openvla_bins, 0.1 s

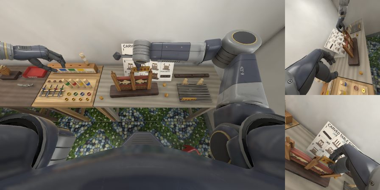R -24 -167 584, 0 44 90, -5 -90 44, 3, tips 15 37 124, 24 55 126, 7 56 125, -10 43 56, -22 42 50. L -422 -138 476, 17 35 92, -81 58 -7, 30, tips 15 -25 124, 24 -69 125, 6 -70 126, -10 -40 66, -22 -39 60. Base. Head 0 62. Camera 713, 0 -47 -88

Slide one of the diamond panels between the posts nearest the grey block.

128 131 132 128 128 128 0 128 128 128 128 128 128 128 128 128 128 128 128 128 128 128 128 128 128 128 128 128 80 128 128 128 128 128 128 128 128 128 128 128 128 128 128 128 128 128 128 128 128
